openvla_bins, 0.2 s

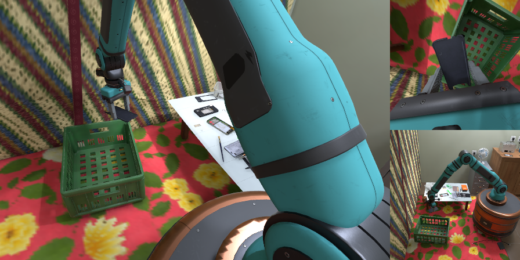R -306 -76 949, -4 80 60, -53 50 -69, 62. Camera 903, 10 -78 -62

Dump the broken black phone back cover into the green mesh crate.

99 152 127 130 125 132 122
